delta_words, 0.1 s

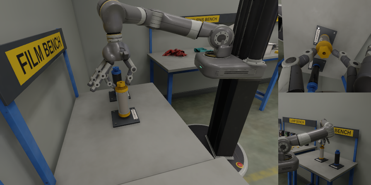R -98 263 604, 1 100 -1, -89 1 -45, 46, tips 0 -36 176, 30 124 157, 0 33 178, -30 125 157. Base. Camera 462, -2 47 88, 100 5 0

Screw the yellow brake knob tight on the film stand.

R near 1 ccw 25 tipleft 1 open 1t500499500i500500500m500499500r500500501 B500500500
